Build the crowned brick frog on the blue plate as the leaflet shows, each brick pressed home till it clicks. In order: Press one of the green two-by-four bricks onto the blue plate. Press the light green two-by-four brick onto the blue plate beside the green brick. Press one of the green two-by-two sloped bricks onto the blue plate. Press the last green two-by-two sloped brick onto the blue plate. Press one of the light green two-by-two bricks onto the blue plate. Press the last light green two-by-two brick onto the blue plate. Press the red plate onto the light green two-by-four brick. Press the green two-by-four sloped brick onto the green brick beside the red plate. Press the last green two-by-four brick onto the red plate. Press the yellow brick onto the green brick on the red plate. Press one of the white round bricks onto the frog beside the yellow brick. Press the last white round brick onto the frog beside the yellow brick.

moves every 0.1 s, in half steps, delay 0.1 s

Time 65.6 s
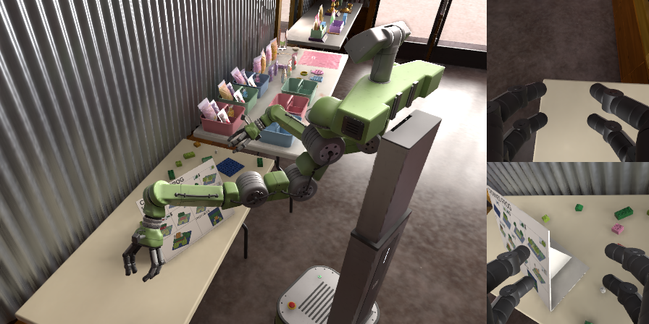C537 R487746605423559477491526596076t518454647i518546647m482546647r482454647e601728583 L422741420479576439405500532043t518530646i518470647m482470647r482530647e509703478

R531510518533476482500
R527508517526480485500
R522506514521484488500
R519504511514488491500
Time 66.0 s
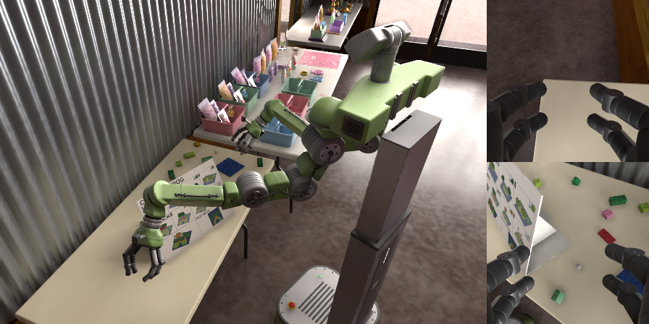C537 R493749609435573480476505597076t518454647i518546647m482546647r482454647e599725585 L422741420479576439405500532043t518530646i518470647m482470647r482530647e509703478

R512500507509494494500
R508500503505498496500
hold
R503498500
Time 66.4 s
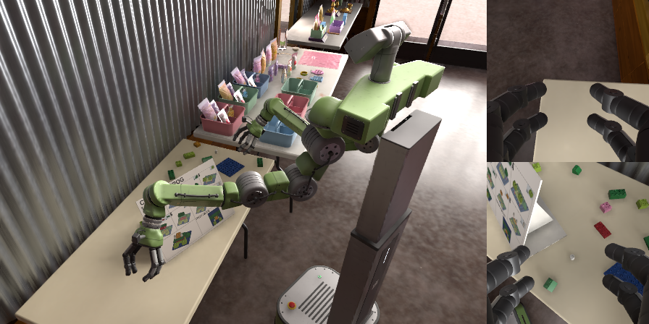C537 R495750611438577482472500596076t518454647i518546647m482546647r482454647e598725585 L422741420479576439405500532043t518530646i518470647m482470647r482530647e509703478

hold
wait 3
B505501501
B513502502
B521504504
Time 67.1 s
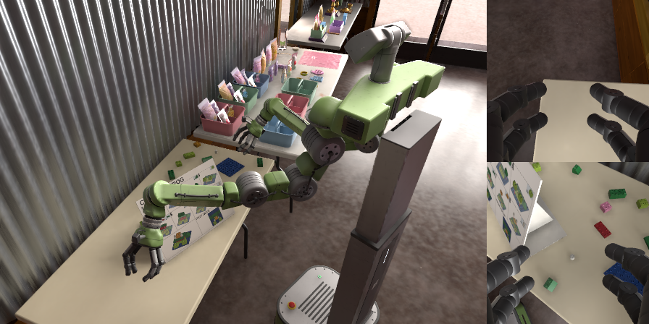C537 R495749611438577482472500596076t518454647i518546647m482546647r482454647e597724586 L422741420479576439405500532043t518530646i518470647m482470647r482530647e509703478

B529505506
B536506507
B543507507
B547508508
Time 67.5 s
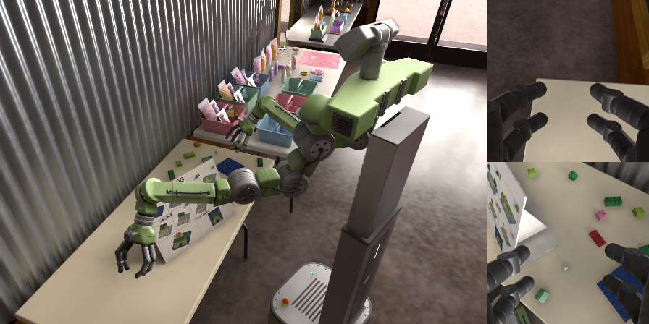C537 R484749615439577481471500596076t518454647i518546647m482546647r482454647e586724592 L413741424480576439405500531043t518530646i518470647m482470647r482530647e499702483

B551509510
B553509510
B554509510
B554509510
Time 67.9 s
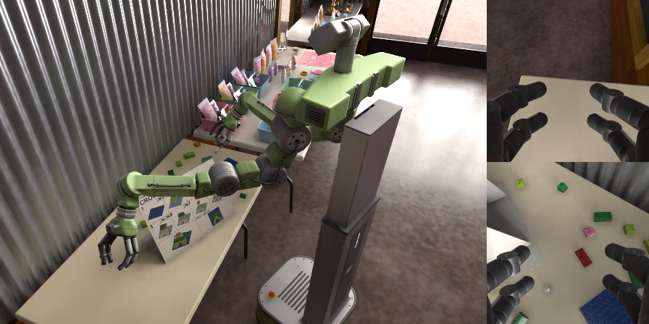C537 R462749624439577480468500595076t518454647i518546647m482546647r482454647e566724604 L398741431482576438404500528043t518530646i518470647m482470647r482530647e482702492

B553510510
B550509509
B545508508
B539506508
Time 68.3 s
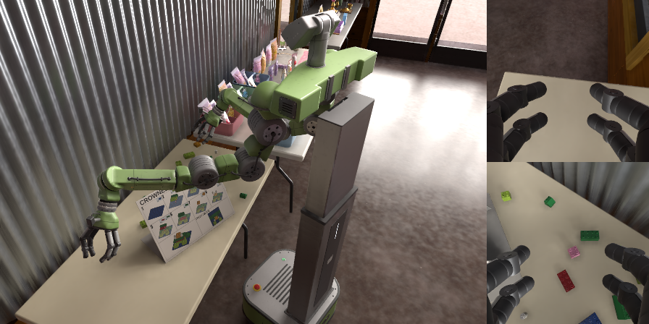C537 R440750633440577478465500594076t518454647i518546647m482546647r482454647e545724615 L381741437484576437403500525043t518530646i518470647m482470647r482530647e464703501

B533505507
B526504505
B518503503
B510502501
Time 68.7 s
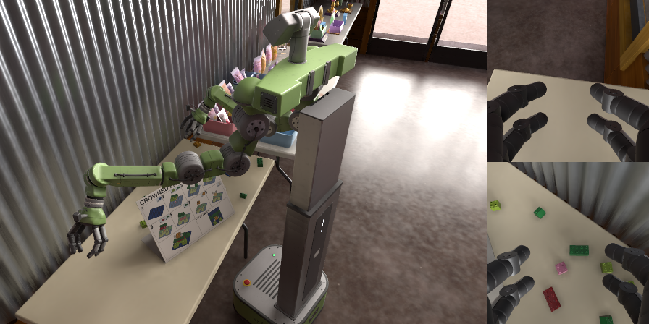C537 R425750638441577477464500593076t518454647i518546647m482546647r482454647e531725622 L370741441485576437403501523043t518530646i518470647m482470647r482530647e452703506

hold
hold
hold
hold
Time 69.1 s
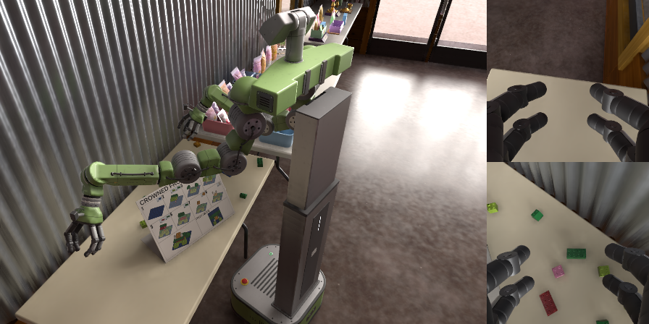C537 R423749638440577477463500593076t518454647i518546647m482546647r482454647e528725623 L368741442485576437403500523043t518530646i518470647m482470647r482530647e450703507

hold
hold
hold
hold
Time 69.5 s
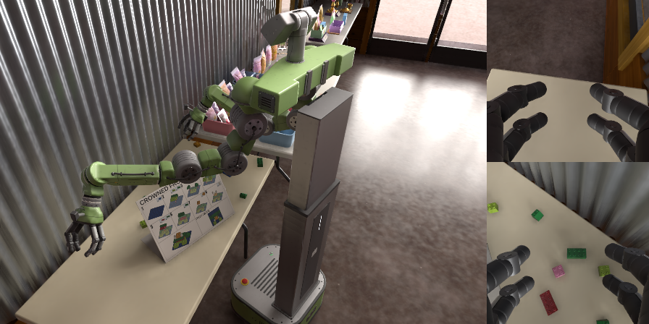C537 R423750638440577477463500593076t518454647i518546647m482546647r482454647e528724623 L368741442485576437403500523043t518530646i518470647m482470647r482530647e450702508

hold
hold
R503504500e497504500 L504504501e497504500
R502516501e497516500 L502514501e497516500
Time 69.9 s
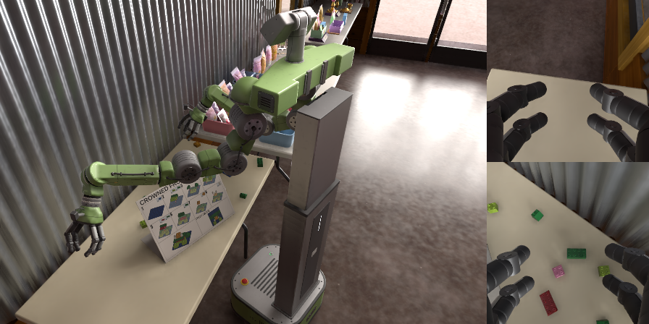C537 R423749638440577477463500593076t518454647i518546647m482546647r482454647e528724623 L368741442485576437403500523043t518530646i518470647m482470647r482530647e450703508

R502528501e497528500 L502528501e497528500
R502538501e497538500 L502536501e497536500
R503546500e500544500 L503546500e497544500
R504552501e500546500 L504550501e497548500
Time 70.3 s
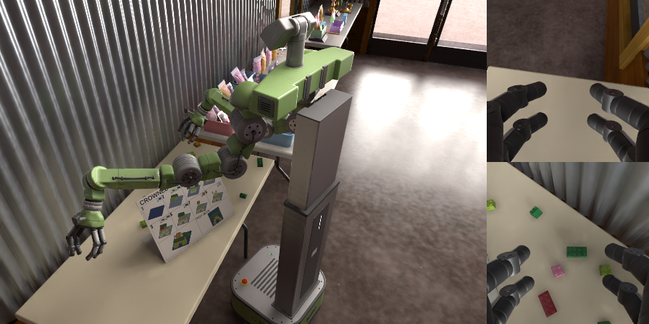C537 R423757638441577477463500593076t518454647i518546647m482546647r482454647e528732623 L368748442485576437403500523043t518530646i518470647m482470647r482530647e450711508

R504548501e500546500 L504548501e497548500
R504542501e497544500 L504542501e497544500
R503540500e497542500 L503538500e497542500
R502542501e497542500 L503540500e497542500
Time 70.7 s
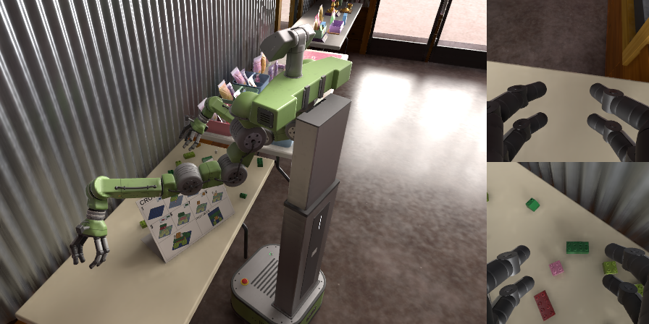C537 R423766638440577477463500593076t518454647i518546647m482546647r482454647e528740623 L368758442485576437403500523043t518530646i518470647m482470647r482530647e450718508

R503542500e497542500 L503540500e497542500
R503540500e497542500 L503540500e497542500
R503540500e497542500 L503540500e497542500
R502540501e497542500 L503540502e497542500
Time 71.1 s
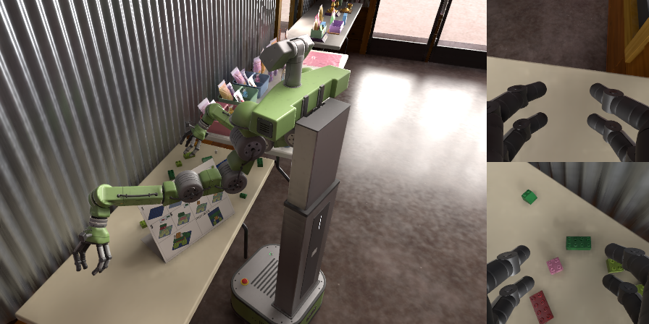C537 R423776638441577477463500593076t518454647i518546647m482546647r482454647e528749623 L368767442485576437403500523043t518530646i518470647m482470647r482530647e450727508

R502542501e497542500 L503540502e497542500
R503540500e497542500 L503538500e497542500
R503540500e497542500 L503540500e498542499
R503538500e497540500 L503538500e497540500
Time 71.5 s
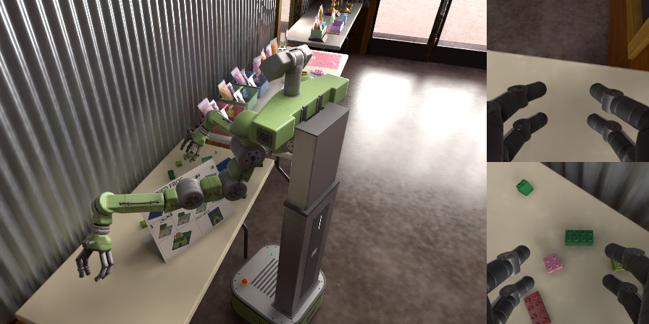C537 R423785638441577477463500593076t518454647i518546647m482546647r482454647e528759623 L368776442485576437403500523043t518530646i518470647m482470647r482530647e450737508

R504538501e497540500 L504538501e497540500
R504534501e497540500 L503534500e497538500
R502528501e496536502 L502526501e497536500
R502516501e496524502 L502514501
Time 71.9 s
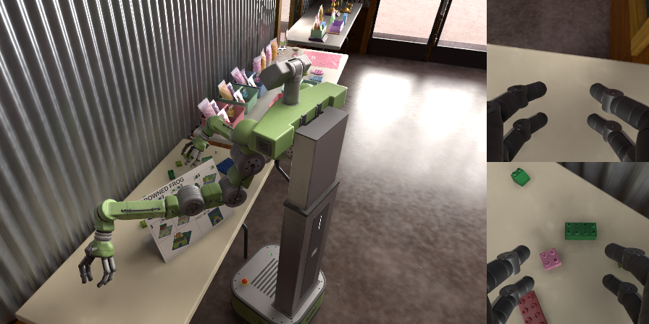C537 R423793638440577477463500593076t518454647i518546647m482546647r482454647e528767623 L368785442485576437403500523043t518530646i518470647m482470647r482530647e450745508

R503504500
hold
hold
L504500501
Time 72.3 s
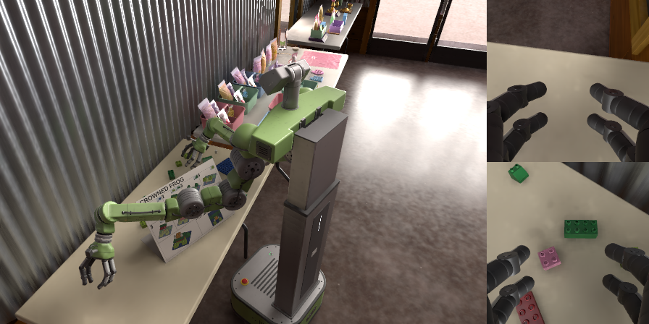C537 R423795638440577477463500593076t518454647i518546647m482546647r482454647e528770623 L368786442485576437403500523043t518530646i518470647m482470647r482530647e449748508

hold
R494500498 L512496501
R476498495 L530490503500496500500
R458496493500502500500 L555482503500492500500
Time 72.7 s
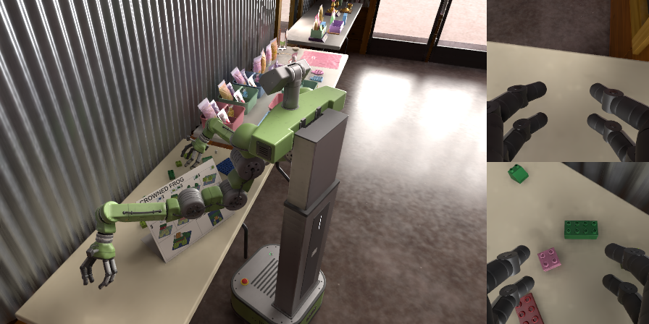C537 R422795638440577476463500593076t518454647i518546647m482546647r482454647e527770623 L370786442485576437403500523043t518530646i518470647m482470647r482530647e450749508

R442494492500504500500 L576476504500490500500
R438494489500504500500 L592472506500488500500
R441492489 L601468508500486500500
R447494491502504501500 L604466507501484498500
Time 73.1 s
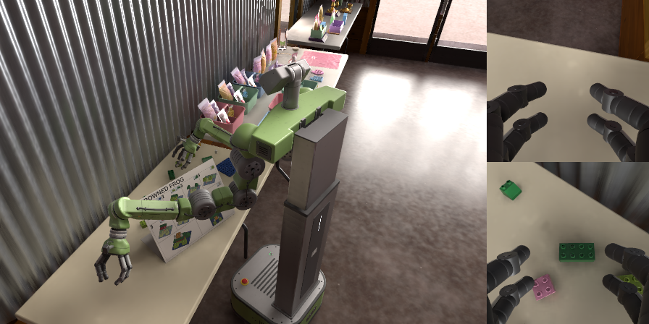C537 R408794636441577477465501594076t518454647i518546647m482546647r482454647e516764624 L389780443490576436401499515043t518530646i518470647m482470647r482530647e464753511

R453494493 L607468507501484498500
R460496493e480484500 L607468507500484497500e555516516
R469496495e472480501 L605468506500484497500
R476498495500502500500 L601468505501484498500
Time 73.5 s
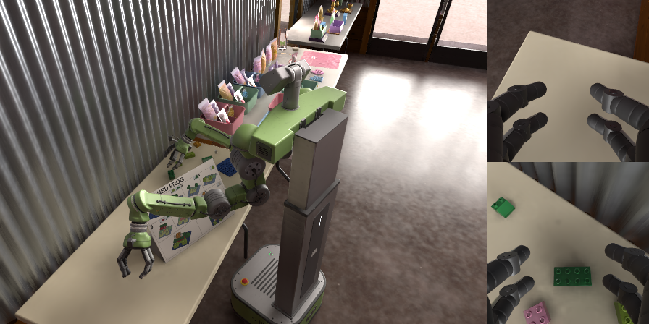C537 R399794634440577479466500594076t518454647i518546647m482546647r482454647e510760624 L408775445496576435400499505043t518530646i518470647m482470647r482530647e474755514

R484494498 L592470506501486498500
R493500500 L585476506501488498500
R497496500 L576476504500488497500
L568480506500490497500
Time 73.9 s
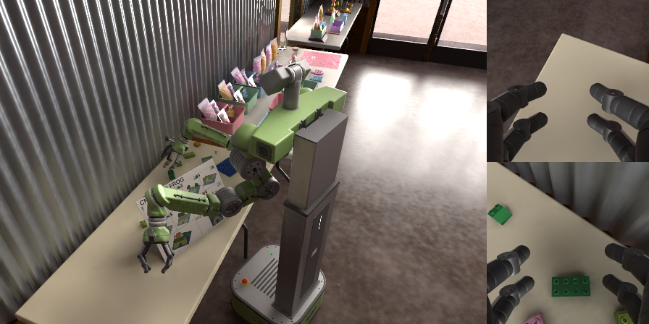C537 R396793634440577479467500594076t518454647i518546647m482546647r482454647e506757624 L427769446501577436400499497043t518530646i518470647m482470647r482530647e486756518

L559482504501490498500
L550486502501492498500
L542488501500494500500
L533490502500494500500
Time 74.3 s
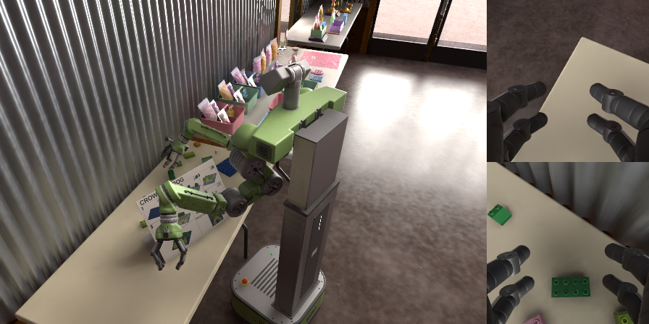C537 R396794634440577479467500594076t518454647i518546647m482546647r482454647e506757624 L439765447506577436400499491043t518530646i518470647m482470647r482530647e492758520

L526492502
L517494500
L509496502
hold
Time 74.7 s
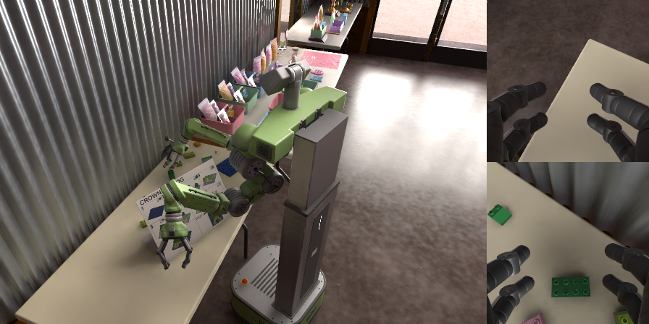C537 R396794634440577479467500594076t518454647i518546647m482546647r482454647e506757624 L443764447507577436401500489043t518530646i518470647m482470647r482530647e493758521

hold
R503512502
R505528504
R506548505
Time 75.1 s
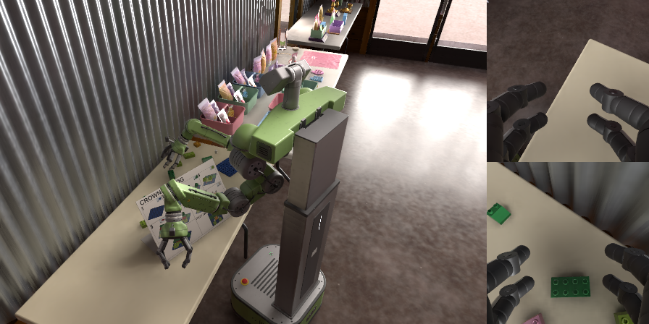C537 R396795634440577479467500594076t518454647i518546647m482546647r482454647e506757624 L443764447507577436401500489043t518530646i518470647m482470647r482530647e493758521

R506558505
R505554504
R503540502
R502528501
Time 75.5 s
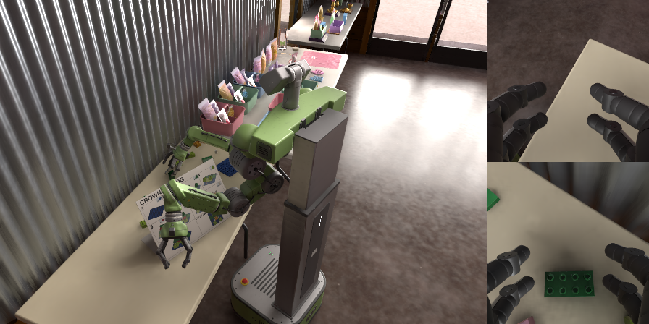C537 R396807635440577479467500594076t518454647i518546647m482546647r482454647e507761624 L443764447507577436401500489043t518530646i518470647m482470647r482530647e493758521

R503518500
R503508500
hold
hold
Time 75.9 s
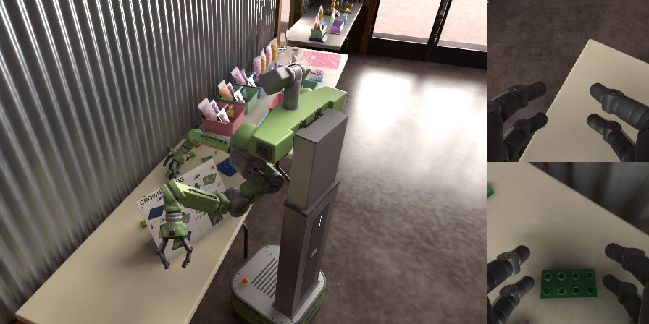C537 R396810635440577479467500594076t518454647i518546647m482546647r482454647e508762624 L443764447507577436401500489043t518530646i518470647m482470647r482530647e493758521

Rm500490500r500510500
Rm500488501r500512501
Rm500483498r500517498
Rm500483498r500517498
Rm500494500r500516497
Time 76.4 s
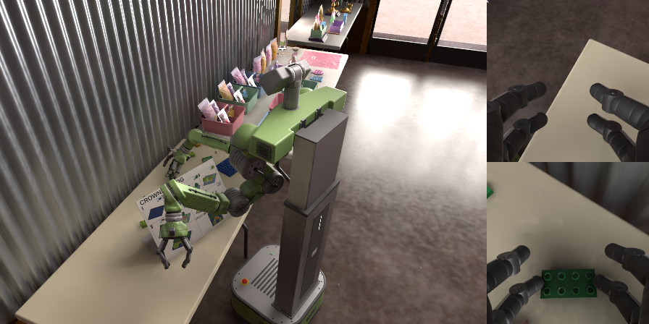C537 R396810635440577479467500594076t518454647i518546647m482534646r482467646e508762624 L443764447507577436401500489043t518530646i518470647m482470647r482530647e493758521

Rm500493502r500516496
Rm500484496
Rm500482495
Rr500514497
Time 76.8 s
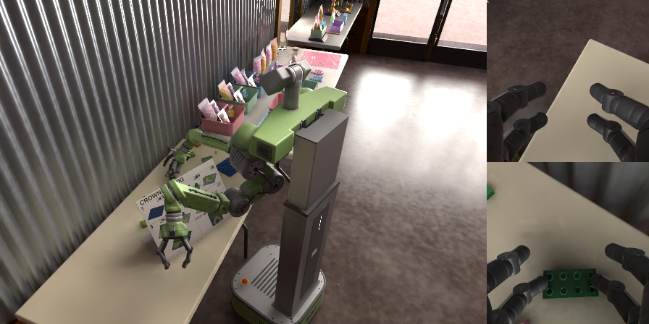C537 R396810635440577479467500594076t518454647i518546647m482533647r482469646e508762624 L443764447507577436401500489043t518530646i518470647m482470647r482530647e493758521

hold
Rm500484496
Rr500516496
R506498499
R510480503498506499500
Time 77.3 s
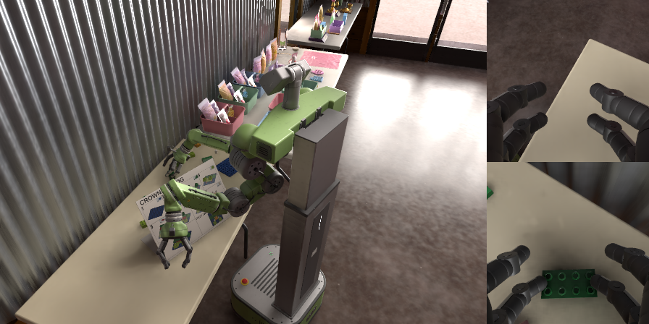C537 R396810635440577479467500594076t518454647i518546647m482532647r482468646e508762624 L443764447507577436401500489043t518530646i518470647m482470647r482530647e493758521

R520460507500512500500
R542446514500522500500
R569452521500530500500
R587470530500534500500
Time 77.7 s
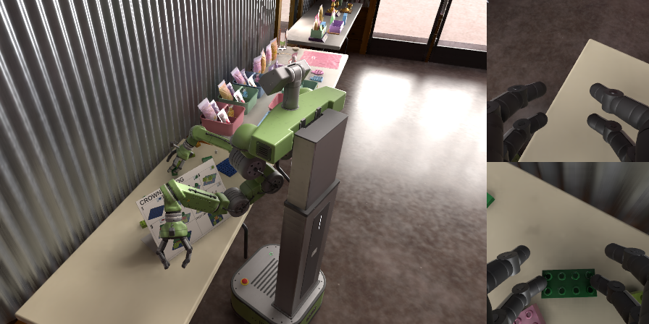C537 R403802637438577486479500598076t518454647i518546647m482532647r482468646e513764623 L443764447507577436401500489043t518530646i518470647m482470647r482530647e493758521

R598488533500536500500
R601500535500538500500
R601502535500538500500
R604504535500538500500
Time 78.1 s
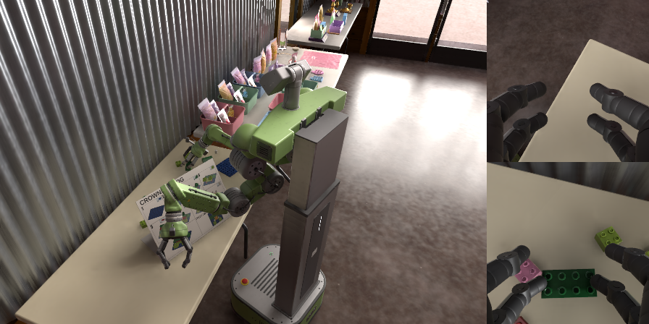C537 R423800644436577503505500600076t518454647i518546647m482532647r482468646e530773618 L443764447507577436401500489043t518530646i518470647m482470647r482530647e493758521

R604506535500538500500e581528475
R598506533500536500500e573524475
R593506532500534500500e568516476
R587504530501532498500e561510478
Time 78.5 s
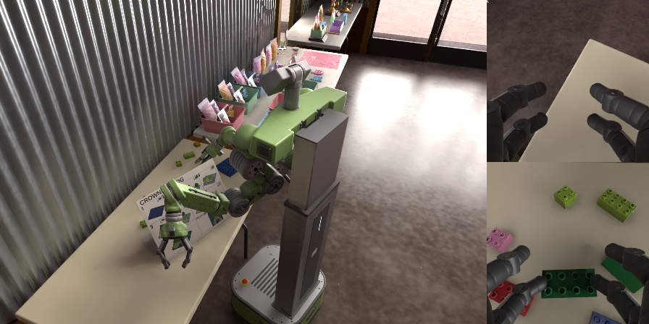C537 R446801653440577522534500594076t518454647i518546647m482532647r482468646e552779612 L443764447507577436401500489043t518530646i518470647m482470647r482530647e493759521

R581506528500530497500e553508479
R574506525500528500500
R566504522500524500500
R557506517501522498500
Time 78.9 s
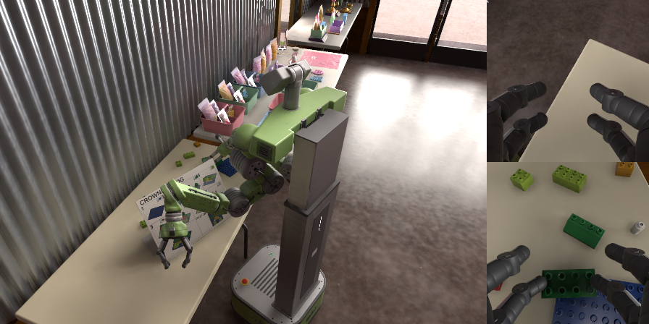C537 R461802658445577532551500586076t518454647i518546647m482532647r482468646e560780608 L443764447507577436401500489043t518530646i518470647m482470647r482530647e493759521

R548510516501518498500
R539512514500516500500
R532512511500512500500
R522510507500508500500
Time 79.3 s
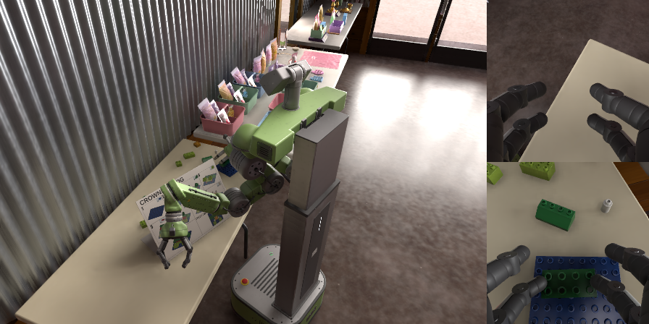C537 R471805661450577539562500578076t518454647i518546647m482532647r482468646e568781605 L443764447507577436401500489043t518530646i518470647m482470647r482530647e493759521

R516508505500506500500
hold
hold
hold
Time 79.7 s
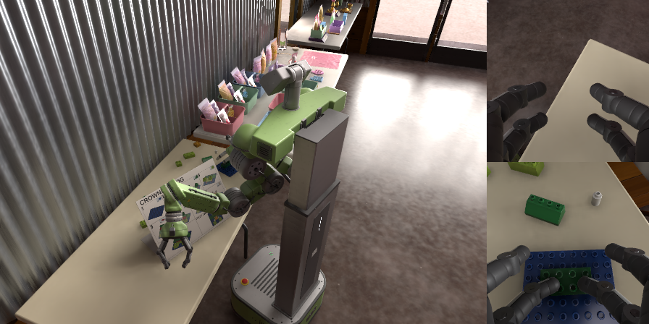C537 R473806662451577541564500577076t518454647i518546647m482517643r482484643e570781604 L443764447507577436401500489043t518530646i518470647m482470647r482530647e493759521

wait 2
Rm500502503r500500503
Rm500516504r500484504
Rm500516504r500484504
Rm500515502r500484503
Rm500514500r500485501
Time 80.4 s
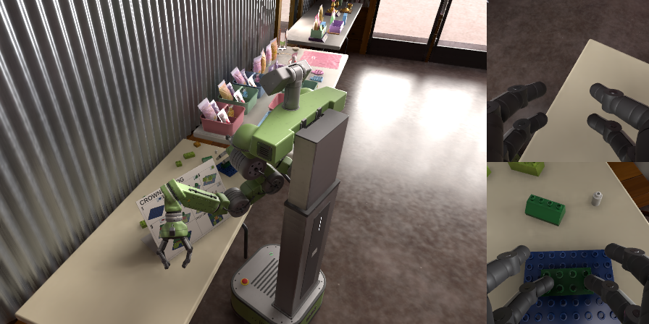C537 R473806662451577541564500577076t518454647i518546647m482528647r482473646e570781604 L443764447507577436401500489043t518530646i518470647m482470647r482530647e493759521

Rm500513499r500487499
Rm500510499r500489499
hold
hold
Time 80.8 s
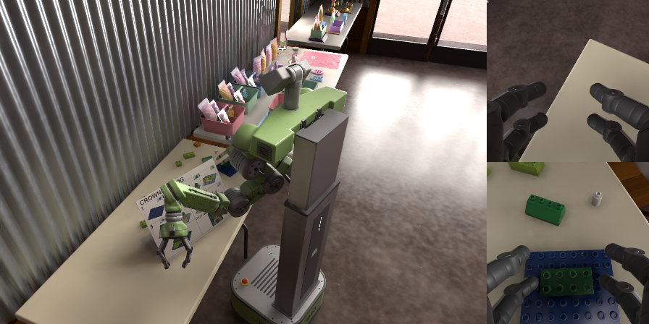C537 R473806662451577541564500577076t518454647i518546647m482543647r482457647e570781604 L443764447507577436401500489043t518530646i518470647m482470647r482530647e493759521

hold
R500506500500498500500
R498510499500496500500
R498508499
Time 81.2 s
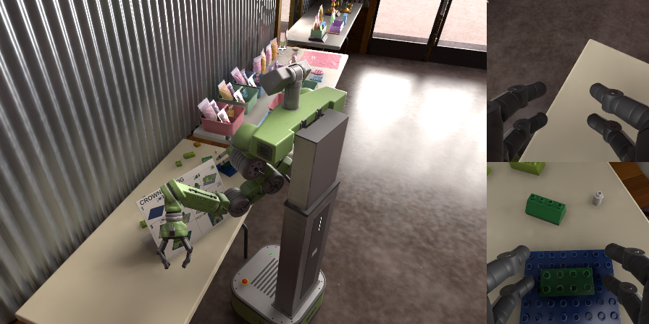C537 R473807662451577540563500577076t518454647i518546647m482545647r482454647e570781604 L443764447507577436401500489043t518530646i518470647m482470647r482530647e493759521

hold
hold
hold
Rm500486500r500515500
Rm500489502r500511502
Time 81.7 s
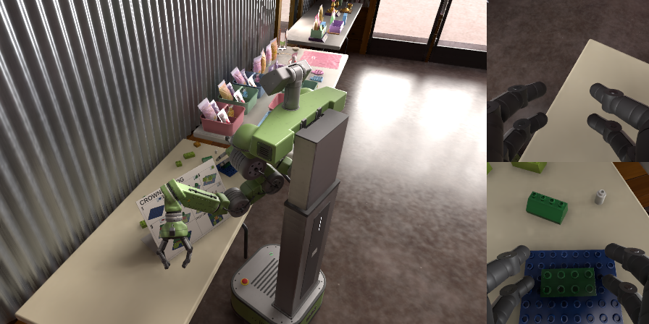C537 R473807662450577540563500578076t518454647i518546647m482545647r482455647e570781604 L443764447507577436401500489043t518530646i518470647m482470647r482530647e493759521

Rm500483498r500517498
Rm500483497r500517497
Rm500484497r500517497
Rm500484496r500516496
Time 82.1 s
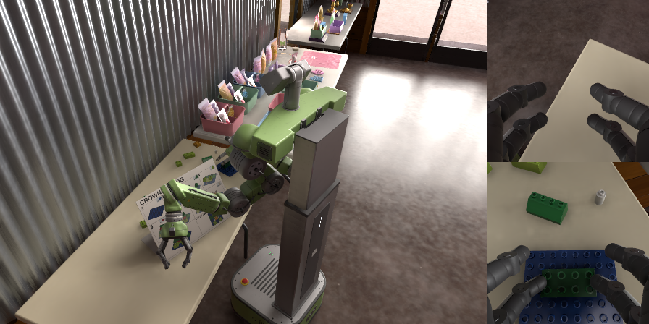C537 R473807662450577540563500578076t518454647i518546647m482532647r482468647e570781604 L443764447507577436401500489043t518530646i518470647m482470647r482530647e493759521

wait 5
R500500500
hold
hold
R503496502
R506492505
R505492504
R503496502
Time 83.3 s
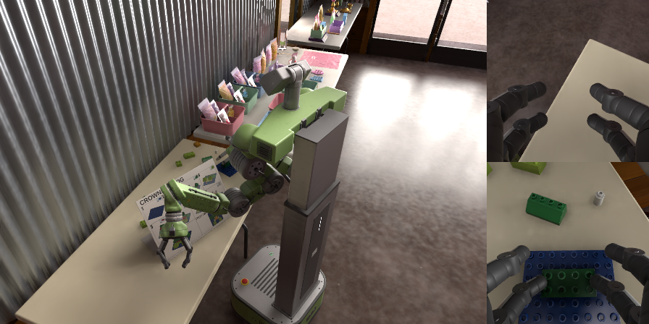C537 R473806662450577540563500578076t518454647i518546647m482532647r482468647e570781604 L443764447507577436401500489043t518530646i518470647m482470647r482530647e493759521

hold
hold
R501500498
R500502497
R501506498
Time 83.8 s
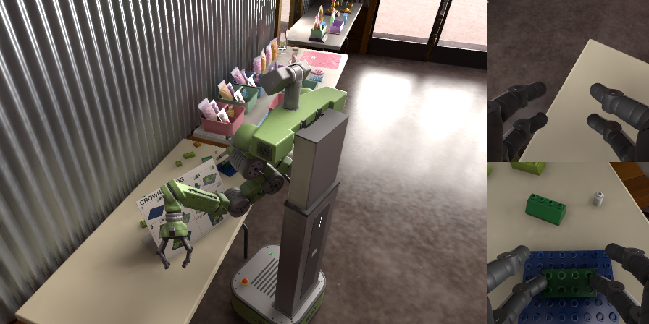C537 R473806662450577540563500578076t518454647i518546647m482532647r482468647e570781604 L443764447507577436401500489043t518530646i518470647m482470647r482530647e493759521

R502508501
R502506501
hold
hold
R501506498
